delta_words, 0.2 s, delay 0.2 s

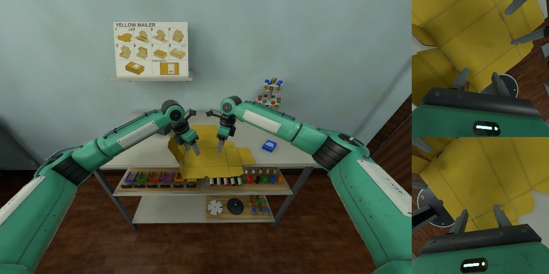R 73 424 522, -15 99 -5, 32 10 94, 61. L -60 409 474, 28 96 8, 72 -15 -68, 56. Base. Head 0 35. Camera 1299, 0 58 82, 100 0 0

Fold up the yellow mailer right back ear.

R right 49 up 19 away 24 tipnear 5 cw 25 tipleft 10 close 32 L right 15 down 4 away 26 tipaway 1 cw 29 tipleft 11 open 24 B500500500 E499500
